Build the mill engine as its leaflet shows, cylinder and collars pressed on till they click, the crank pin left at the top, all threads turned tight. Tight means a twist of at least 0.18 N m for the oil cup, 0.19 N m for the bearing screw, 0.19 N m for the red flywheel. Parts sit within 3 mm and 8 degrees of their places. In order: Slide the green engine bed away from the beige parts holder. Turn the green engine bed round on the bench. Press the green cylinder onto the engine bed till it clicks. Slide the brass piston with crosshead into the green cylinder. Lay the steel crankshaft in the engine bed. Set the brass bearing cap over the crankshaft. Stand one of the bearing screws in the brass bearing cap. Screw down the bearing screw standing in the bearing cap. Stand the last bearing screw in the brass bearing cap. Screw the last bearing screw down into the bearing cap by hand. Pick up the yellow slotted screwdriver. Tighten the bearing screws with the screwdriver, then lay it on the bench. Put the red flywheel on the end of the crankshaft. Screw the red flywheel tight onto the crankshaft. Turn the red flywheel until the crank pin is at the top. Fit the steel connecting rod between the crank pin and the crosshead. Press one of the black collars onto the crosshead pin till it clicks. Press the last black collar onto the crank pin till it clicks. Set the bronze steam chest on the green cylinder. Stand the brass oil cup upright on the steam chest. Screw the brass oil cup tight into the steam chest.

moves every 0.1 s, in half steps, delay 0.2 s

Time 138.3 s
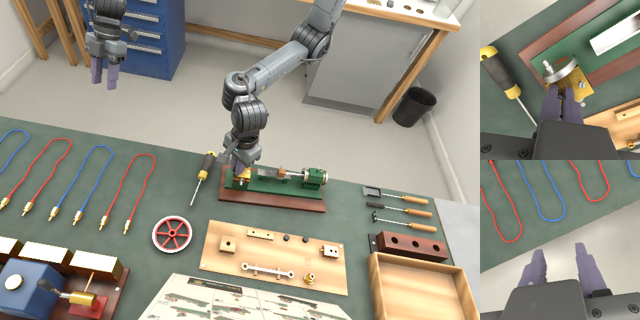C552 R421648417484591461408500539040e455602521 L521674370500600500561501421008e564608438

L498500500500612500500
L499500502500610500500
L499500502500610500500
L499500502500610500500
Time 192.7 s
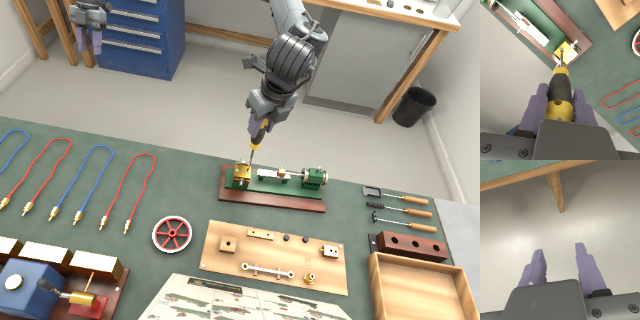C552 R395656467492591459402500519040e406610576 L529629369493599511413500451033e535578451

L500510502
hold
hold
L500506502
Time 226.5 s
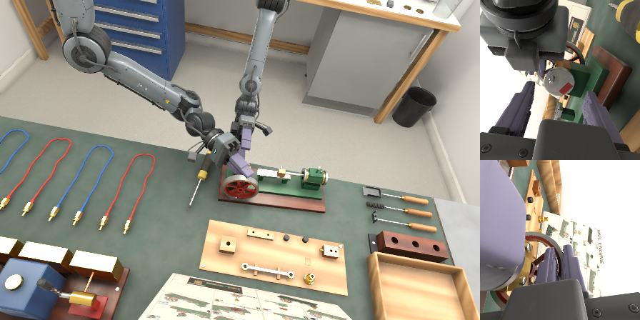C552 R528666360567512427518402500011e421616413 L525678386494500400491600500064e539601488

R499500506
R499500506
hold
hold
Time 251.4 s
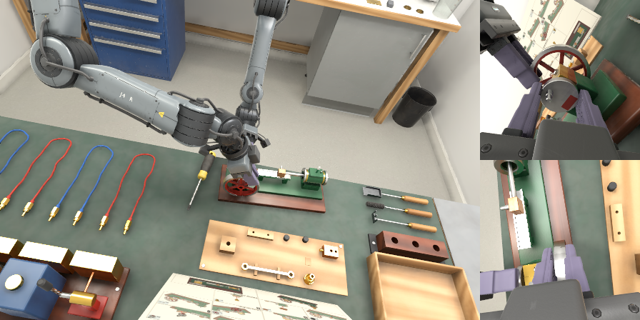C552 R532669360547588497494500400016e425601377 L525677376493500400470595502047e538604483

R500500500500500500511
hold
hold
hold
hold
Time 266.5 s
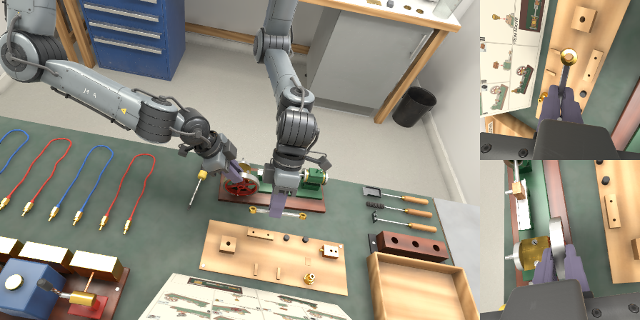C552 R521668360559580496494500400016e406604383 L541655330496589454507547588007e538616445

L499488591465496507500e484442644
L500494593462496505500e486428635
L502500592460498506500e485418623
L500508595461498508500
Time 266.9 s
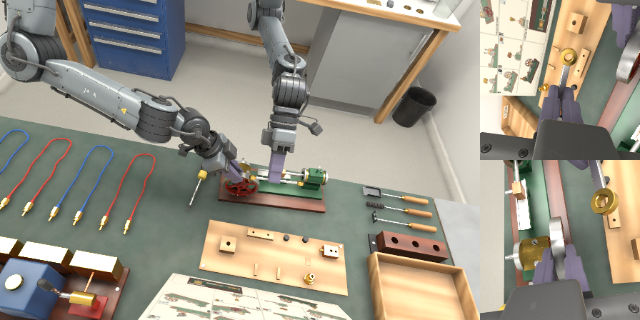C552 R521668360559580496494500400016e406604383 L540651350495573432503568573007e533607477

L500516593459498508500
L500526586457498508500
L500536578457498508500
L498550560455498509500
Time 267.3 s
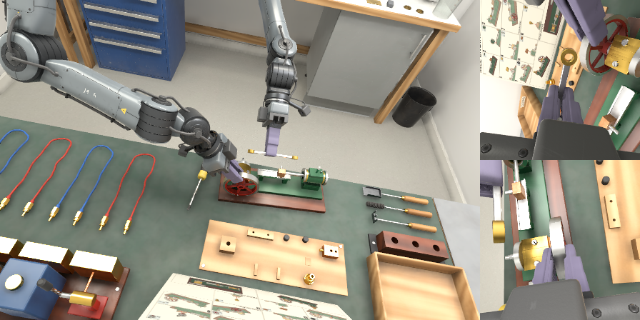C552 R521668360559580496494500400016e406604383 L540652371493550414498587550007e531589500

L498562542457498508500
L497568515461498508500
L497566495468498506500
L498552484478500503500
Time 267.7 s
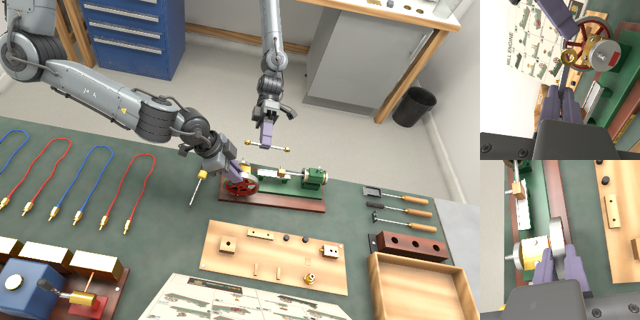C552 R521668360559580496494500400016e406604383 L539662384492523403492597523007e533589501

L499534488488500503500
L502516493494500501500
L501504498
hold
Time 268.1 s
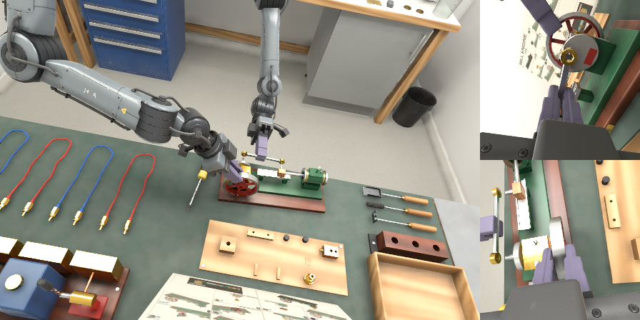C552 R521668360559580496494500400016e406604383 L539675383493501400488599501007e538600488

hold
L499500496
L499500494501500498500
L500498492
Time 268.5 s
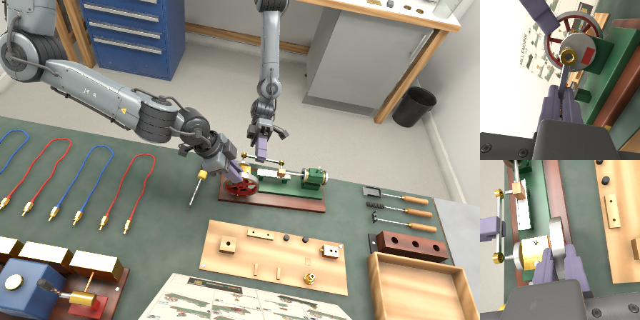C552 R521668360559580496494500400016e406604383 L539675383493500400488599501007e538601487

L500498490
L500500490
L500500492
hold
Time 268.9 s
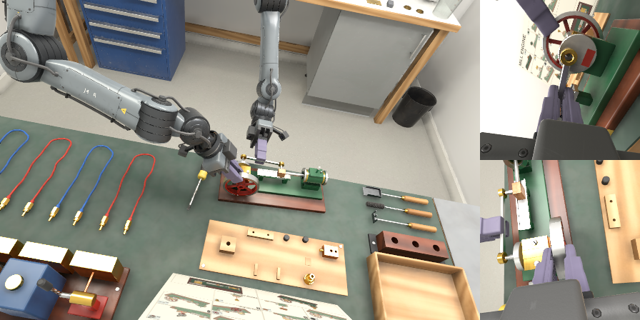C552 R521668360559580496494500400016e406604383 L538675381493501400489599501007e538601487

hold
L501500498
hold
hold
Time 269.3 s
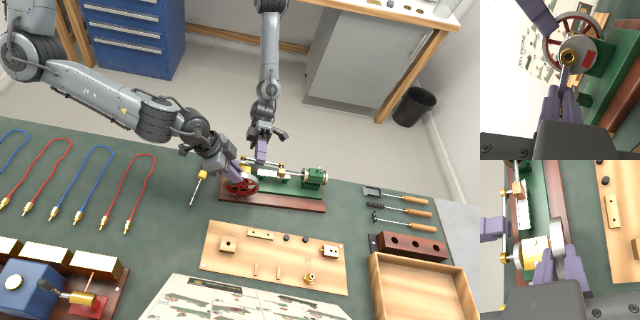C552 R521668360559580496494500400016e406604383 L538675380493501400489599501007e538602487

hold
L504500499500500498500
L503500497
L502500493500498498500
L502500493500498498500
L503500495
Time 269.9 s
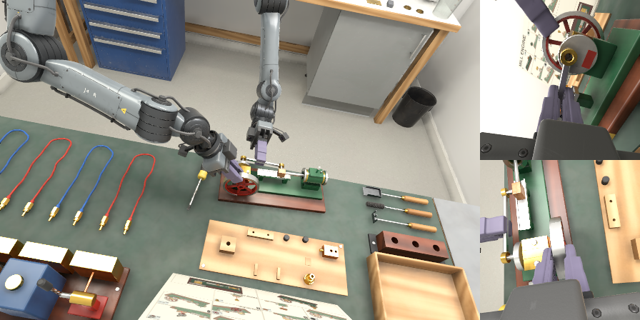C552 R521668360559580496493500400016e406604383 L538675380492500400490599501007e538602486

hold
hold
L503500495
L502500493
L502500491
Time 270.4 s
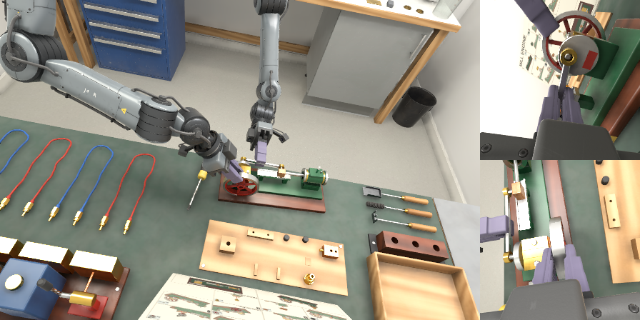C552 R521668360559580496493500400016e406604383 L538675379493500400490599501007e538602486

L502500489
hold
hold
hold
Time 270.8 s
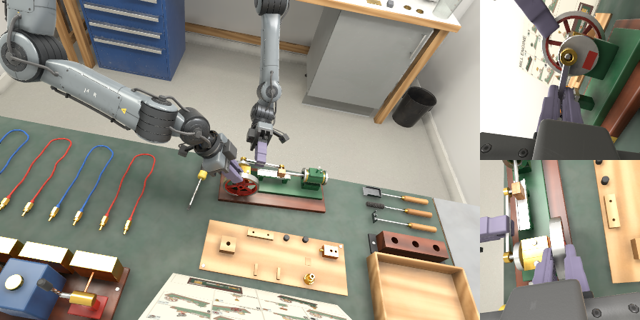C552 R521668360559580496493500400016e406604383 L538675378492500400490599501007e538602485

L502500493
L503500497
L501500498
L502498500500498500500
L500498498
L498498499500498502500
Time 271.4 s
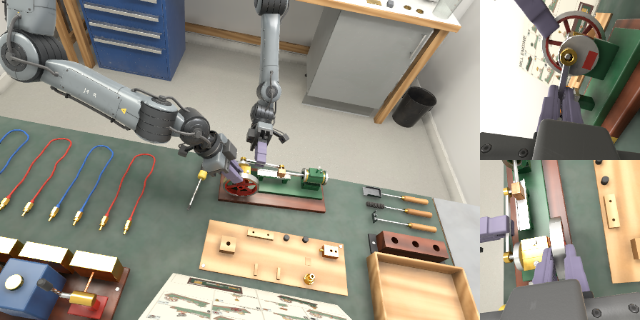C552 R521668360559580496493500400016e406604383 L538675378492500400490599500007e538602485

L499498496
L501500496
L501500496
hold
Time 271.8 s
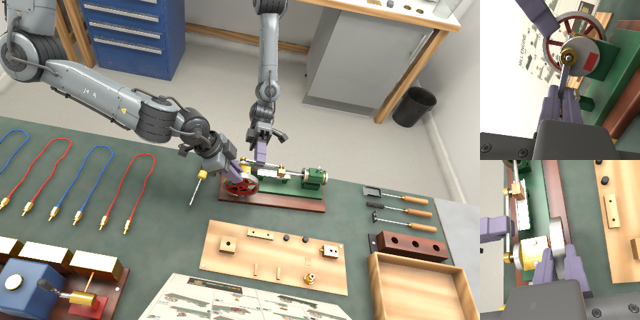C552 R521668360559580496493500400016e406604383 L538675378494500400489599501007e537602486

L500500498
hold
hold
hold
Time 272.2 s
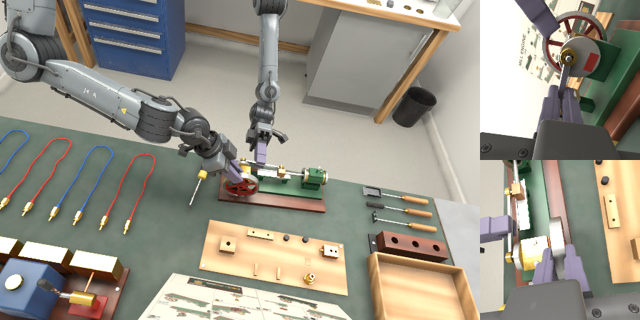C552 R521668360559580496493500400016e406604383 L538675377493500400489599501007e537603485

L501500498
hold
L501498496
L501498496
hold
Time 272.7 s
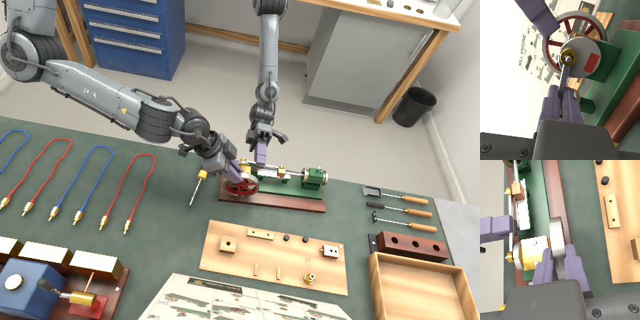C552 R521668360559580496493500400016e406604383 L538675377493500400489599501007e537603485

hold
L500500500
hold
hold
L502500500500500500510
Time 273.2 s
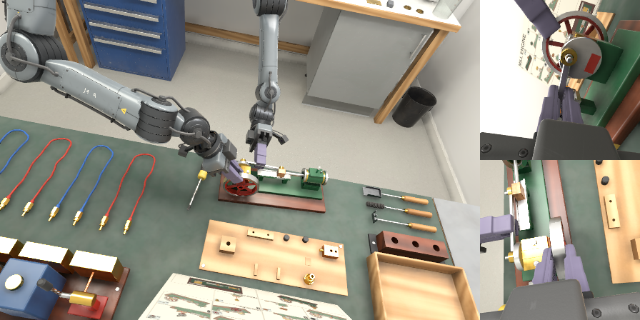C552 R521668360559580496493500400016e406604383 L538675377493500400489599501007e537603485

L502500500500500500507
hold
hold
hold
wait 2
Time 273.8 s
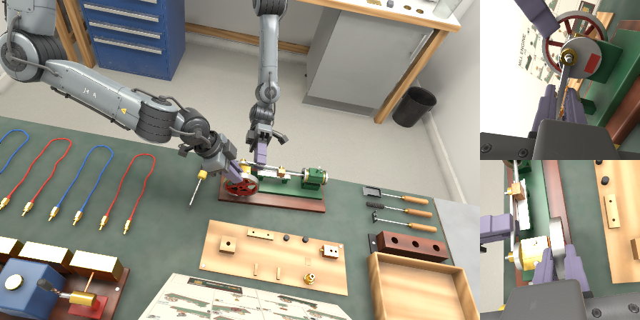C552 R521668360559580496493500400016e406604383 L538675376494500400489599501014e537603485

hold
L501500504
L500498510500502500518
L502496524502502500500
L507492535506500501500
L512482542517500504500e481462550
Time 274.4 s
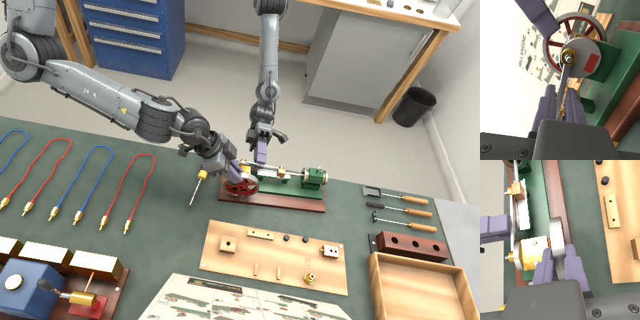C552 R521668360559580496493500400016e406604383 L538675378493500400489599501014e538602485

L519470535530498505500e472446564
L528464512543498506500e475444560
L535464483549498509500
L541470457551496508500
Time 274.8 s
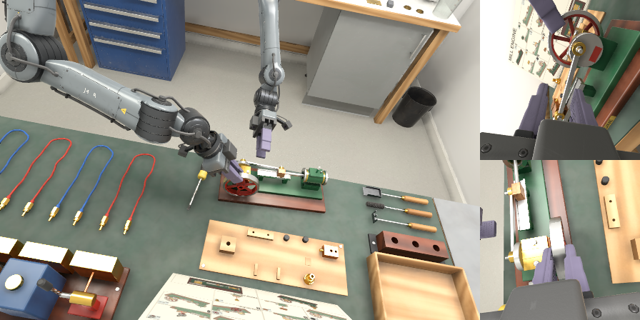C552 R521668360559580496493500400016e406604383 L541670386493517402486597518032e534594495

L541478441551494508500
L540484428547494507500
L541490424545494506500
L539496423544492504500e544566419
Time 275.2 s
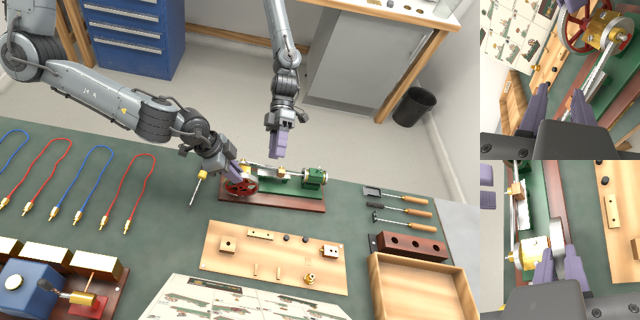C552 R521668360559580496493500400016e406604383 L549664375493552415478582552032e534591499

L536500419544492504500e547570398
L536504419544492504500e552570376
L540508420544492502500e545564353
L540514420544490502500e521554332
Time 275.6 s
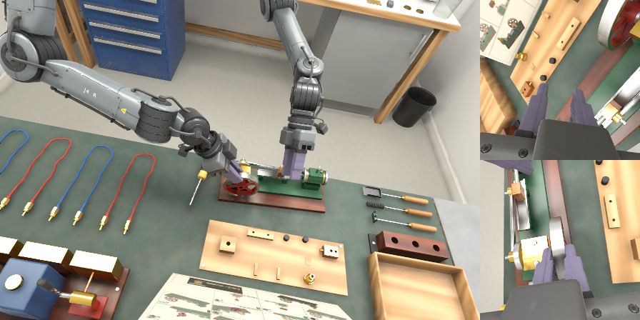C552 R521668360559580496493500400016e406604383 L557663358495576436471561574032e543604483

L538520421546490501500e497538320
L534528422545490499500e491518317
L528536427545490499500e503498335
L523548441543490500500
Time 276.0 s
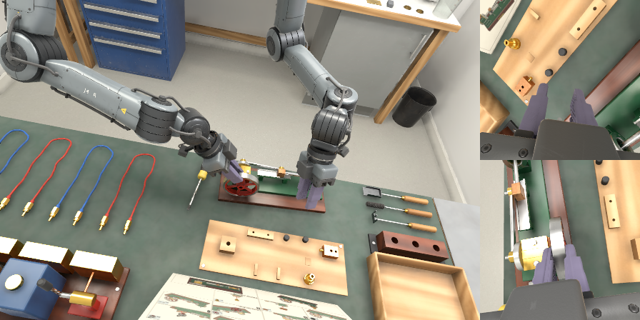C552 R521668360559580496493500400016e406604383 L566667340497593464464533587032e549616448

L520554456539490499500
L515546476530492497500
L508532490520494497500
L503518497
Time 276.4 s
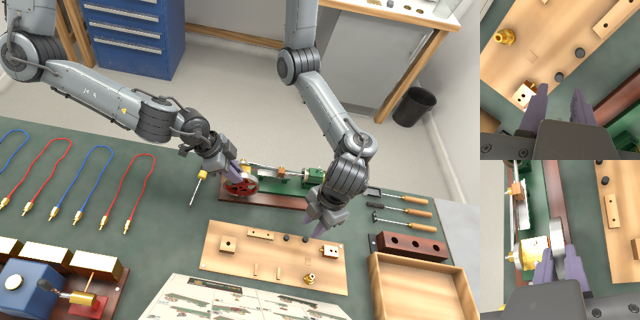C552 R521668360559580496494500400016e406604383 L571678329499600494458505590032e554613417

hold
hold
L500500502
L500502502
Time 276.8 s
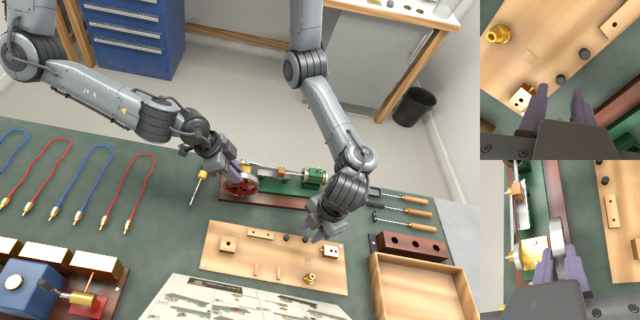C552 R521668360559580496493500400016e406604383 L572681328500600500456500590032e557610411

L500508502
L500518502
L500534502
L500546502
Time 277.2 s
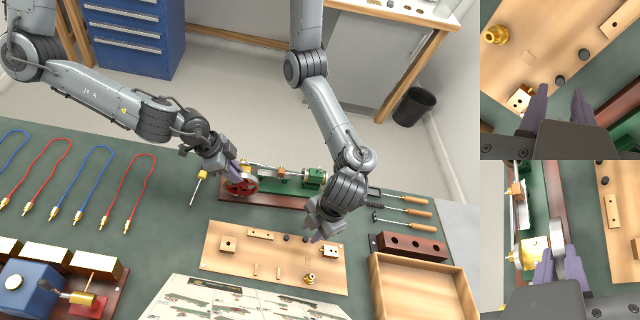C552 R521668360559580496493500400016e406604383 L571682328500600500456500590032e557610411

L502542501
L502532501
L500520500
L500510500
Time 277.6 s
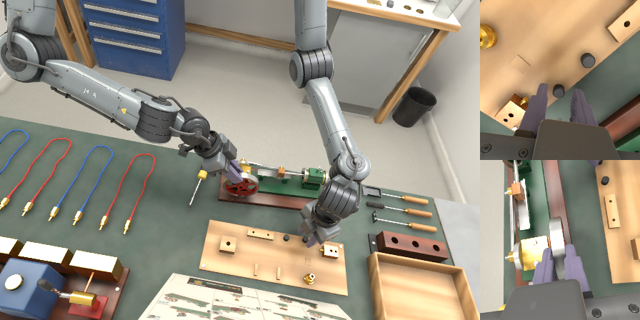C552 R521668360559580496493500400016e406604383 L571691328500600500456500590032e561609411

L502504500
hold
hold
L500498498502500500468
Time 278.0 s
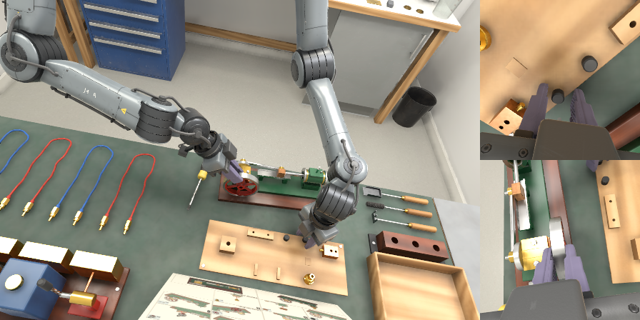C552 R521668360559580496493500400016e406604383 L571693329500600500456500590032e562609410

hold
L500500500
hold
hold
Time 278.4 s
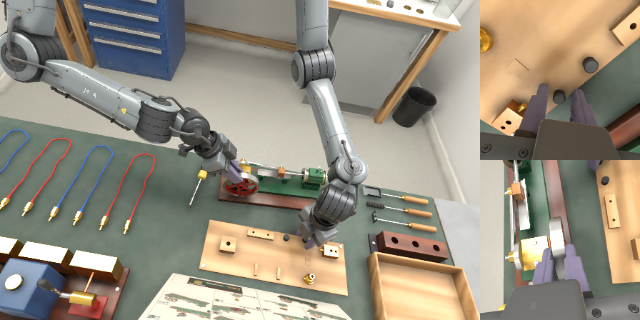C552 R521668360559580496493500400016e406604383 L571693328500600500456500590031e561609409

hold
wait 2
L502492500
L504482501498500499500
L507464502494502499500
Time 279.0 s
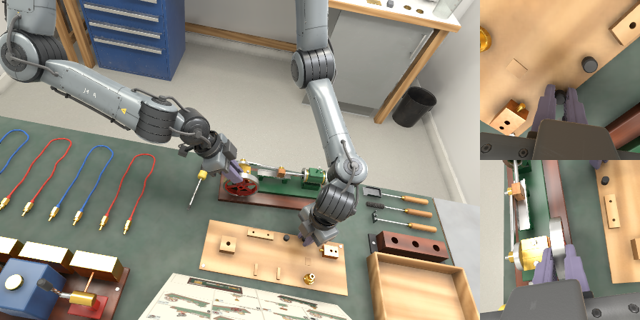C552 R521668360559580496493500400016e406604383 L571693328500600500456500590015e561609409

L512444507488506501500
L519428520478508501500
L523420534467510502500
L521424553459512502500
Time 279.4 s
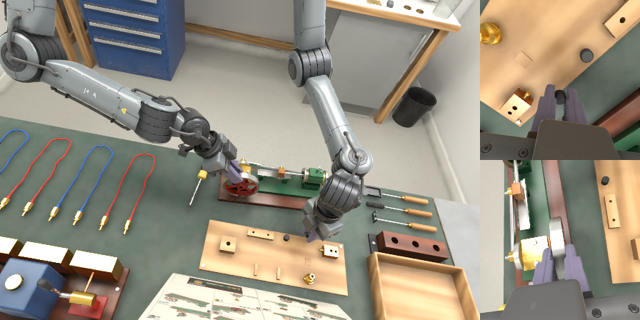C552 R521668360559580496494500400016e406604383 L573685329500600495458505591015e560611415

L518432566455514501500e475516634
L508446576450516498500e483500659
L497456581448516498500e483482675
R502500501 L490468585448516496500e466464673
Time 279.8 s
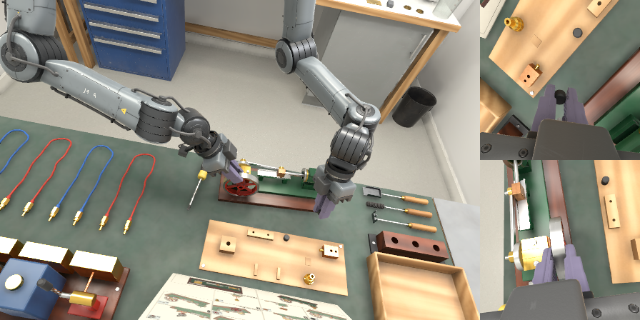C552 R521668360559580496494500400016e406604383 L577669340498594467466531589015e554615438

L485476584447514494500e445452653
R502504501 L483486584447512492500e429444631
R500506502 L479496583446512490500e425444605
R499510502 L472508581444510489500
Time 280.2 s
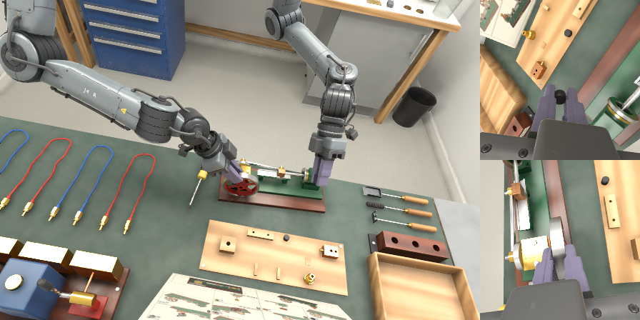C552 R521668360559580496493500400016e406604383 L574662358495575435477563574015e547609473

R497514503 L468518580444508489500
R497518503 L462530571444506489500
R495520505 L456542556446506488500
R495522505 L453552534450504488500
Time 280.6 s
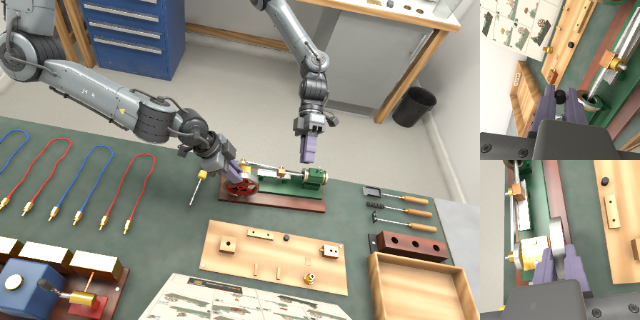C552 R521668360561579496493500400016e405604383 L568663375494544410488589544015e532598491

R495522505 L454554515456502490500
L466544502468500493500
L479530497483500496500
R495522505 L489514498493500498500
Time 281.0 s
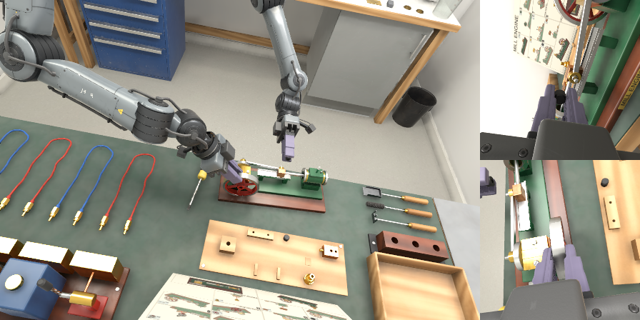C552 R521668360562578496493500400016e405604384 L558673383493508401498600508015e536601487

hold
hold
hold
hold
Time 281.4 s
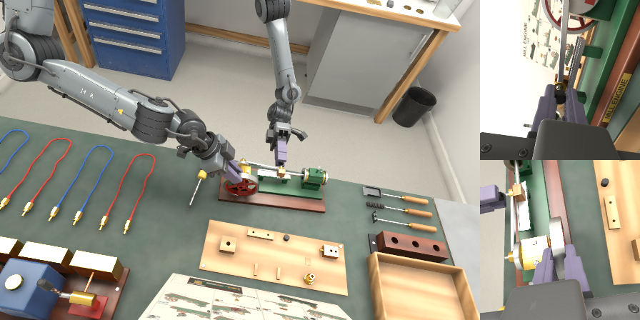C552 R521668360562578496493500400016e404604384 L555677382494500400500600500015e540605482

hold
hold
L501502504
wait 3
L500498498500502500500
L499498496
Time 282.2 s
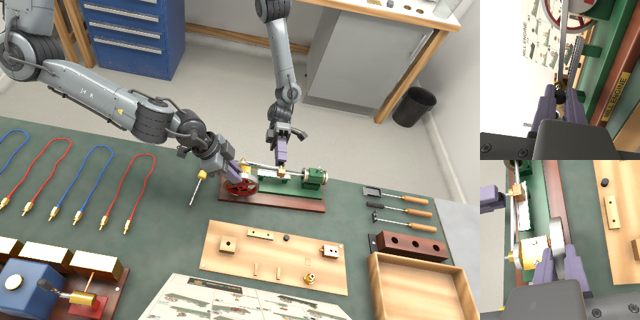C552 R521668360562578496493500400016e404604384 L555678383494500400500600500015e540605482

L501498494
L500500492
L500500492
L498500492
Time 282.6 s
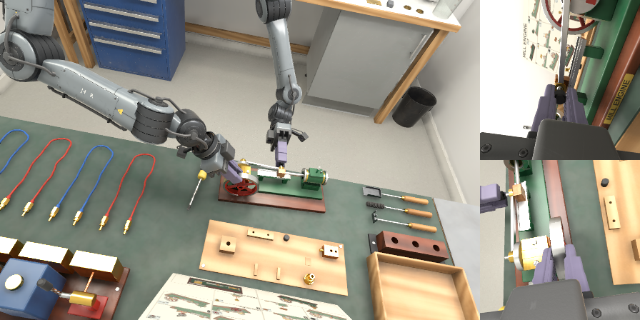C552 R521668360562578496493500400016e404604384 L555677381493500400500600500015e540605482

L499498488
L500496484
L500496484
L500496484
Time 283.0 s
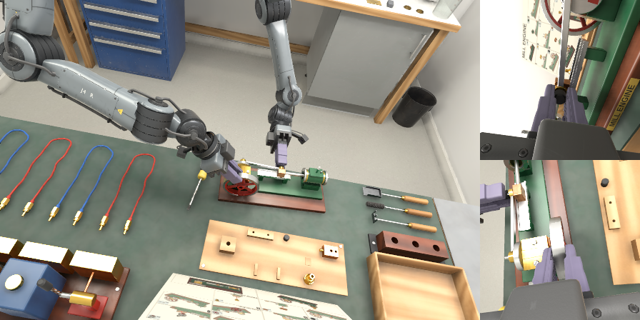C552 R521668360562578496493500400016e404604384 L555677379493500400500600500015e540606480

L500496484
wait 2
L499498488
L500498492
L500498498
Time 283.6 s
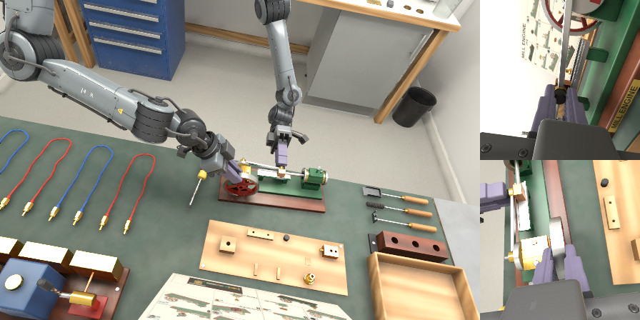C552 R521668360562578496493500400016e404604384 L555677378493500400500600500015e539606480

L500500500500502500510
L498500500500502500509
hold
hold
